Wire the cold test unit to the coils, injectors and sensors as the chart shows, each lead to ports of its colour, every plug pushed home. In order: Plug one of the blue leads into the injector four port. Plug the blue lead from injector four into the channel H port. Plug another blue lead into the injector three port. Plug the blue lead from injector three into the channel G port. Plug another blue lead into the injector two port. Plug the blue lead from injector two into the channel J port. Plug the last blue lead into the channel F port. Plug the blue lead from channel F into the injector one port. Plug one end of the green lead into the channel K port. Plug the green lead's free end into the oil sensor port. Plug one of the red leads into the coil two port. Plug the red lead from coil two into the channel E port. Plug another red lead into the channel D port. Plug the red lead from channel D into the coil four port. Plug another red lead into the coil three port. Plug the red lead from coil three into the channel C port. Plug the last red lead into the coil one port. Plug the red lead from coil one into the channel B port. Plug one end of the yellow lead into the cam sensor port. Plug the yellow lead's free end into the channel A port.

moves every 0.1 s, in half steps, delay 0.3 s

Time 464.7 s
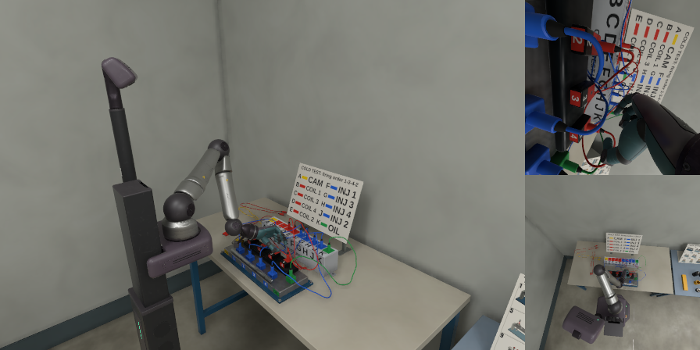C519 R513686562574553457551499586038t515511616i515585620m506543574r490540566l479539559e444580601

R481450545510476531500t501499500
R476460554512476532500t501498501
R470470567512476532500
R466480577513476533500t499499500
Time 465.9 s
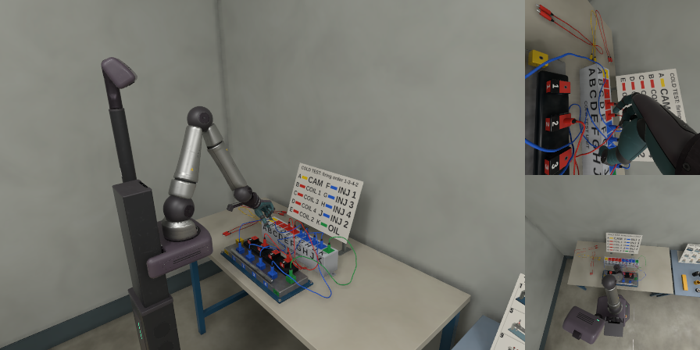C519 R497674596544590494514500599045t514505622i515588622m506543574r490540566l479539559e438547564

R433528593498472533500
R433528587497470530500
R435528582496470529500
R435528576496470529500
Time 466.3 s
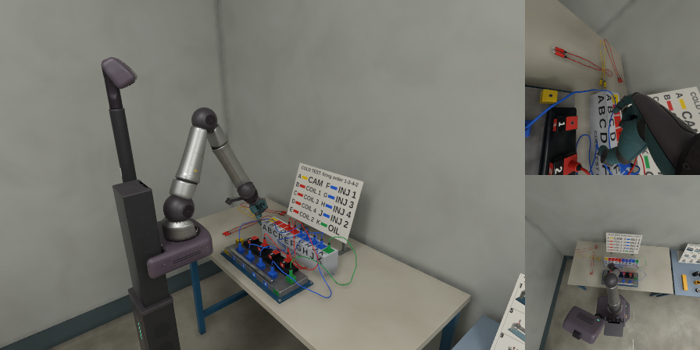C519 R486679613526596499500501600045t515506622i515588622m506543574r490540566l479539559e443550566

R438528573494468527500
R440530570496468526500
R443534570494466527500
R444538568494466527500
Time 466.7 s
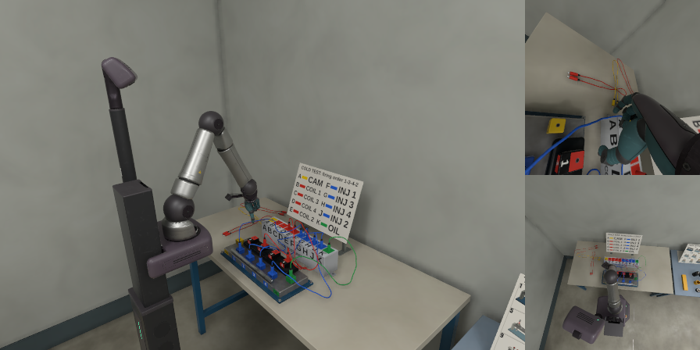C519 R475684626511599500483502598045t515506621i515588622m506543574r490540566l479539559e448555572

R447542571493466529500
R448546574492468530500
R448552577490468532500
R449558578486468533500
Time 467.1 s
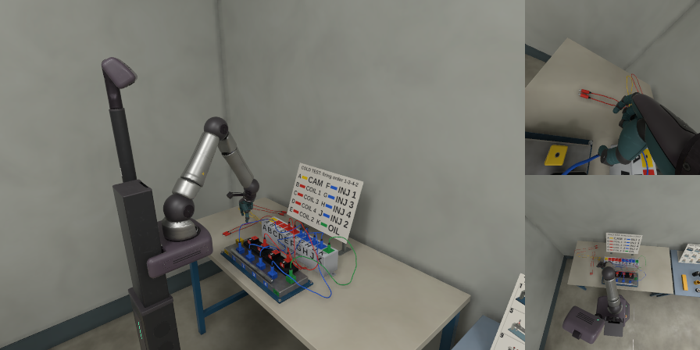C519 R466689638496600497464501593045t515506621i515588622m506543574r490540566l479539559e450564583

R451562582484468534500
R452566583481470534500
R452568581478472531500
R453568573476474527500
